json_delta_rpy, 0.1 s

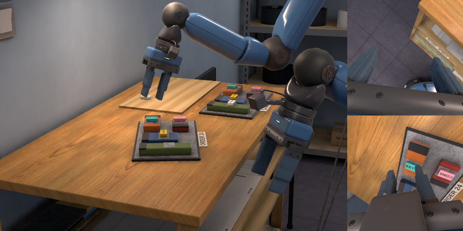R 620 -261 106, 34 3 -94, -94 -8 -34, 36. L 557 287 78, 39 1 -92, -17 -98 -8, 94. Base. Camera 1029 1104 512, -31 -90 -31, -94 33 -2

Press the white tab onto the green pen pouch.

{"right": {"position": {"x": -6.7, "y": -23.1, "z": -0.4}, "rotation": {"roll": -2.3, "pitch": -0.3, "yaw": 3.5}}}
